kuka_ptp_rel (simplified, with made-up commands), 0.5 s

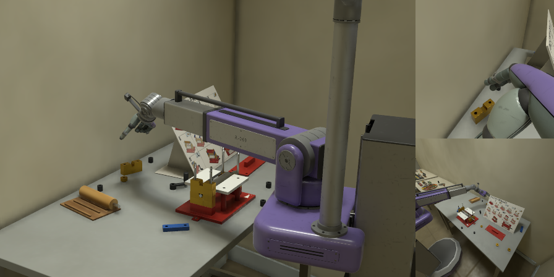R joints 25 89 168 -26 -43 89, 780 -384 1059, 64 2 -77, 3 -100 -1, 93, tips 15 -8 122, 23 102 120, 6 103 123, -8 31 79, -18 32 70. Torso joints 712. Base. Camera -246 1617 1800, 32 -89 -32, -94 -34 1

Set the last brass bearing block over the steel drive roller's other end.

PTP_REL {A1 -1.76, A2 -2.67, A3 35.5, A4 -16.56, A5 -9.52, A6 26.03}
